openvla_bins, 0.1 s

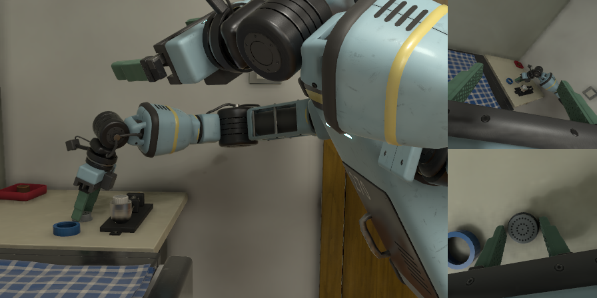R -328 145 1435, -36 90 25, 21 -18 96, 50. L -75 -121 738, -64 -6 77, 68 -52 52, 110. Base. Camera 1248, 0 -99 -16

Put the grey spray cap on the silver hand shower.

128 128 128 128 128 128 105 128 128 128 128 128 128 255 128 128 128
